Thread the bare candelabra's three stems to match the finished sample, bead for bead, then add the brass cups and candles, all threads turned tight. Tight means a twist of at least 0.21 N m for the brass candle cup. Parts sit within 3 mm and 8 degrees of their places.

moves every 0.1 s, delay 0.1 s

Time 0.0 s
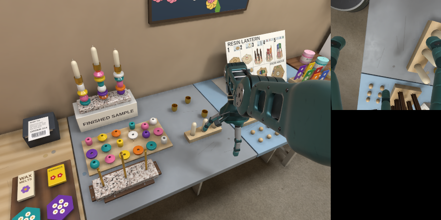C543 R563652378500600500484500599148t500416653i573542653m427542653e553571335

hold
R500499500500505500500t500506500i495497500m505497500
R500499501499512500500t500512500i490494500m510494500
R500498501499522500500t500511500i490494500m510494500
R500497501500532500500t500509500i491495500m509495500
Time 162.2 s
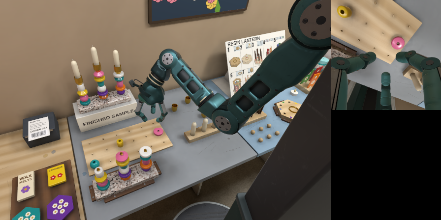C543 R496649402500600499591500541041t500471653i525515652m475514652e554611363

R529515547501507499500
R530515547501507499500
R530514547501507500500
R530515546501507500500
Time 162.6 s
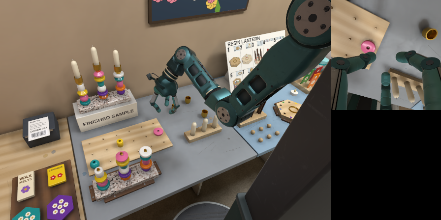C543 R508655419501600500595500532041t500471653i525515652m475514652e557610370

R530515547501507500500
R530515547500508499500
R529514547500508499500
R529514546501507500500
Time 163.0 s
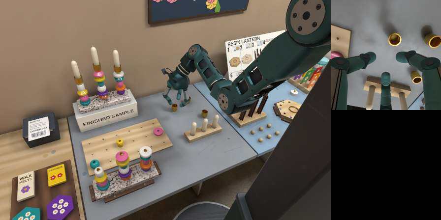C543 R523662441501600499598499520041t500471653i525515652m475514652e560605382

R527513542501506500500
R523511536501506500500
R517509526501504500500
R511507517501503500500
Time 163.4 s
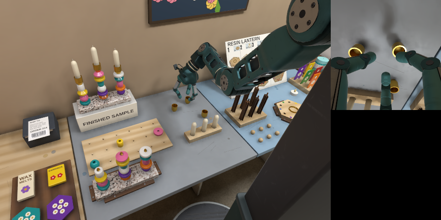C543 R533667456500600500599500512041t500471653i525515652m475514652e563598394

R505503508
hold
hold
hold
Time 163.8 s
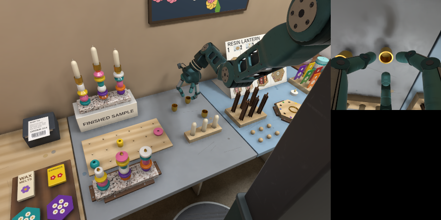C543 R535668458501600500599499511041t500471653i525515652m475514652e563596396

R499507501
R499514502
R499516502
R499515501
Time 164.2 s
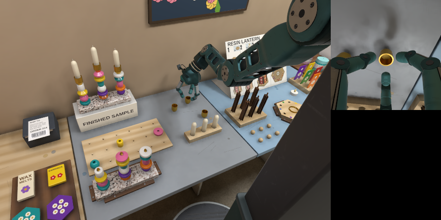C543 R534672459501600500599499511041t500471653i525515652m475514652e563594399

R500511500
R500507499
hold
hold
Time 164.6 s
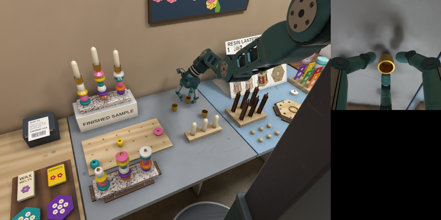C543 R534676459501600500599499511041t500471653i525515652m475514652e562593400

hold
Rt500505500i496498500m504498500
hold
Rt500505500m504498500
Rt500505500i496498500m504498500
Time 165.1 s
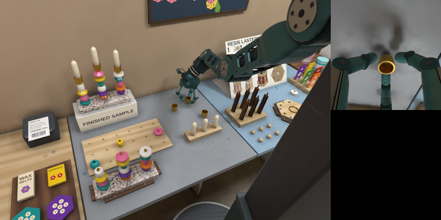C543 R534676459501600500599499511034t500475653i522513652m478513652e562593400

Ri496498500m504498500
hold
Rt500503498i497498498m504498498
Rt500507497i493496496m509495496
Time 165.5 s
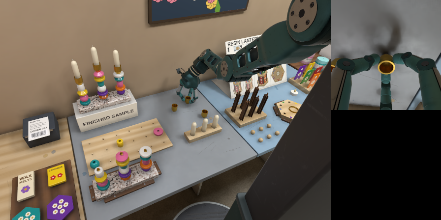C543 R534676459501600500599499511027t500479653i519511652m480511653e562593400

Rt500509496i490494495m511494494
hold
Ri490494495m511494494
Rt500508496m511494495
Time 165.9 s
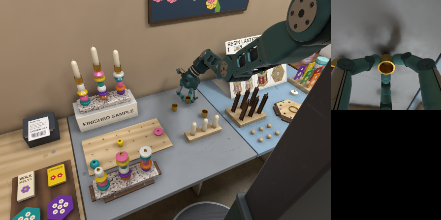C543 R534676459501600500599499511025t500480652i519511651m482511652e562593400

hold
R500498500t500509496i489494495
R500491500m512493494e500490502
R500483500t500510495i488493494m513492493e499480502
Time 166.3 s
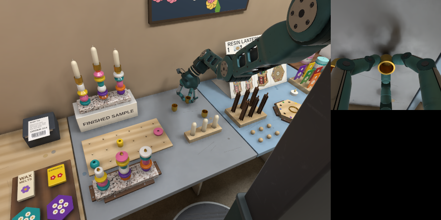C543 R534675459501600500599499511025t500480652i518511651m482511652e562592400

R500476500e500476501
R501476499i487492494m514492493e500478500
R501479500t500513494i484491491m517490491e500478501
R500488500t500515493i481489489m520489489e499484502
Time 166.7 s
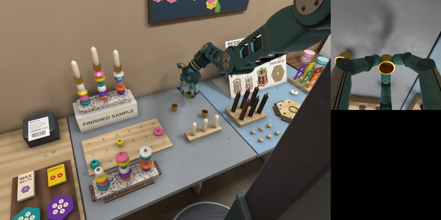C543 R534666459501600500599499511025t500480651i518511651m482510651e562582400

Rt500516493i480488489m521488488e499494501
hold
hold
hold
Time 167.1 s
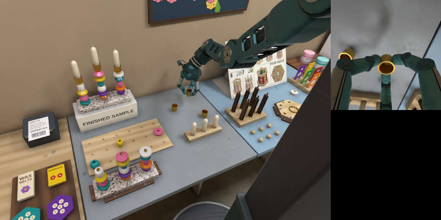C543 R534664459501600500599499511024t500481651i518510651m482510651e562580400

Rt500515493i482489490m519489489
R497498495500498500500
R492496487500495500500t500514493i483490491m518490490
R486493477500491500500i484490491
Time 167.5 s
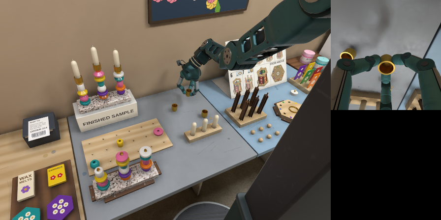C543 R533663457500600500599499514024t500481651i518510651m482510651e562583398

R480491467500487500500t500513494m517490491
R475489460500484500500
R472488455499483499500
R471487454499482500500
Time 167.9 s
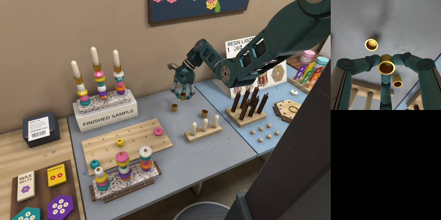C543 R522659441501600501594499535024t500481652i518510651m482510651e559591385

R471487454499482500500
R471487454500481500500
R471487454500481500500
R471487453499482500500
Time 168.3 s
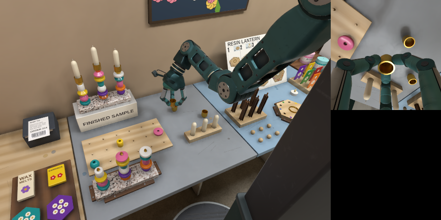C543 R509653422501600501581498559024t500481652i518510651m482510651e555596374

R471487453499482500500
R471488454499482500500
R471487455499482500500
R471487454499482500500
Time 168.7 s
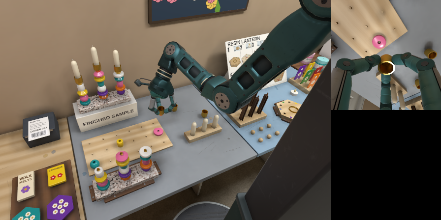C543 R496648403501600501563498578024t500481652i518510651m482510651e551597367

R471487454499481501500
R470487454499481501500
R470487454499482500500
R470487454500484500500
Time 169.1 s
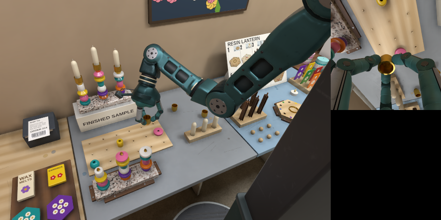C543 R483643384501600501539499592024t500481652i518510651m482510651e544596363

R471487453500487500500
R471487453499488500500
R472487454499488500500
R471487454499486501500
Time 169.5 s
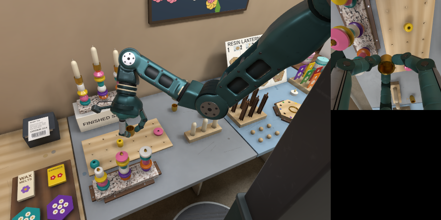C543 R470637365501600501521498598024t500481652i518510651m482510651e534593358

R471488454499484501500
R472490456499483500500
R473492458500481500500
R477494464500482500500
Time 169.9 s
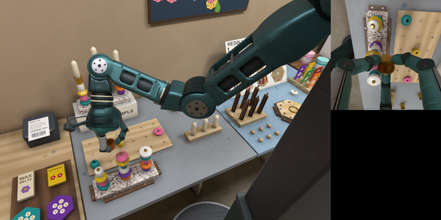C543 R458633346501600501496499600024t500481652i518510651m482510651e521586352

R483495472499483501500
R489497482499487501500
R494498490499491500500
R497498496500495500500
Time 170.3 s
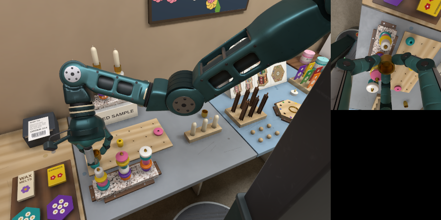C543 R452632337500600501477499597024t500481652i518510651m482510651e513580348

hold
hold
hold
R500502500500497500500
R500505499500493500500
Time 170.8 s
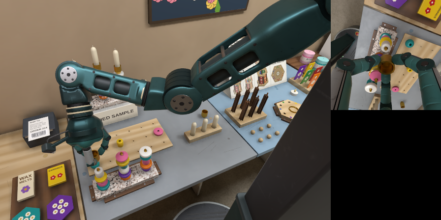C543 R452632337500600501473499596024t500481652i518510651m482510651e513579348

R500507499500488500500
R500509499500485500500
R500512500500484500500
R500513500500484500500
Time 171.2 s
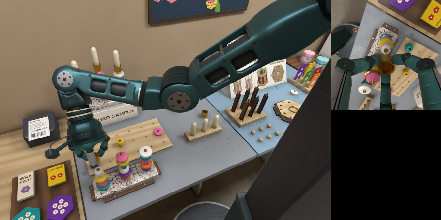C543 R451636337500600501455499589024t500481652i518510651m482510651e510576347

R500511500500484500500
R500508500500484500500
R501505500500487500500
R501504500500490500500
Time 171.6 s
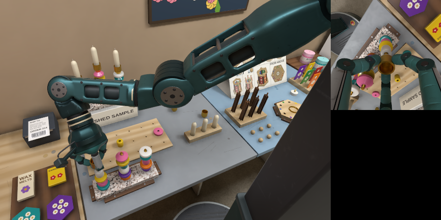C543 R451640337500600501438499578024t500481652i518510651m482510651e506571347

R500505500500491500500
R500505500500490500500
R500505500500490500500
R500505501500492500500
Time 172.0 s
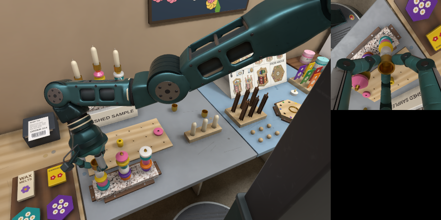C543 R452642337500600501427499569024t500481652i518510651m482510651e503568346

R500504501500495500500
R500503500500497500500
hold
hold
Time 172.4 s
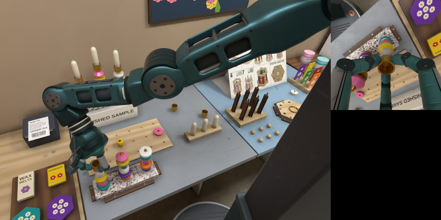C543 R452643337499600500423499563024t500481651i518510651m482510651e501565346

hold
R500501500500508500500t500512495i486491493m516490492
R500501500500518500500t500511495i486492493m515491492
R499501500500535500500i487492493m514491492
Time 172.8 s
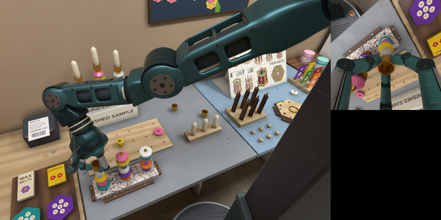C543 R452643337500600501430499572024t500481652i518510651m482510651e503568346

R499502500500550500500i488492494m514491493
R499501500500558501500t500510495m514491493
R500501500500560501500i488493494m514491493
R500501500500560500500m513492493
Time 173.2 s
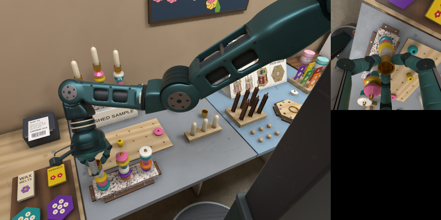C543 R451643337500600502500498600024t500480651i518510651m482510651e517583348

R500501500500560500500t500510496m513492493
R500501500500560501500
R500501500500559501500
R500501500500559501500
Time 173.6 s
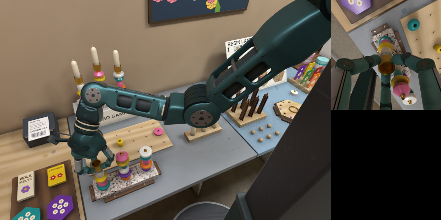C543 R451643337502600501575498566024t500480651i518510651m482510651e529592345

R500501500500555501500
R500501499500535502500
R500501499500514501500
hold
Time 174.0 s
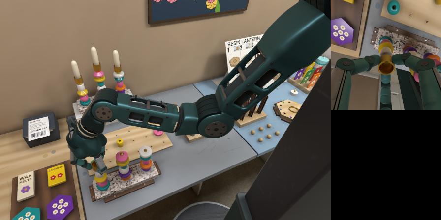C543 R451644337501600500598499519024t500481651i518511651m482510651e534594342

hold
R500501499500498500500t500507497i491494496m510494495
R500501499500496500500t500502499i497498499m503498499
R500501500500493500500t500499500i501500500m499500500
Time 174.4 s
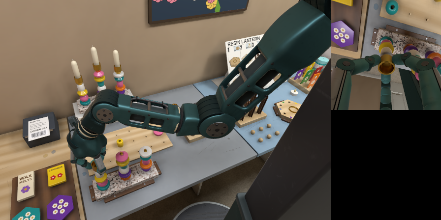C543 R451644337501600500598499520025t500480651i519511651m482510651e533594342

R500501500500487500500t500499500m499501500
R500501500500470499500t500498500i501501500m498501500
R500500500500452499500t500498500i501501500
R500499500500443500500
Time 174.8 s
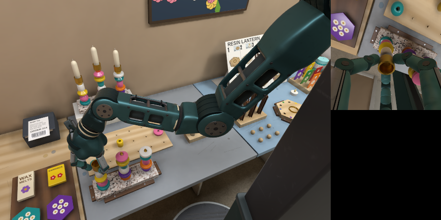C543 R451644337501600501587498550029t500478652i521512652m480512652e530592344

R499499500499441501500
R499499500499442500500t500499500
R499499501499442500500t500498500m499501500
R499499500500442500500i501501500
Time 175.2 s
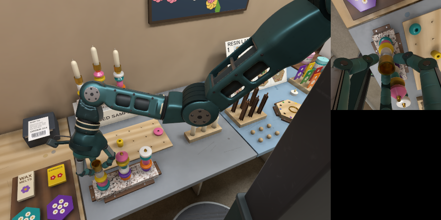C543 R451644337500600501520499598031t500477652i521512652m479512652e519584348

R500499500500441500500t500498501i501501501m499501501
R500499500500441499500m499501501
R500499499500446499500
R501498499500466499500
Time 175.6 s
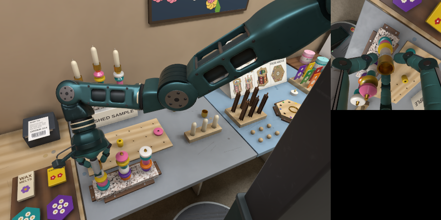C543 R451644337499600501440499580035t500474653i522513652m478513652e504569347

R501499499500487499500
hold
R500500500500500500500
hold
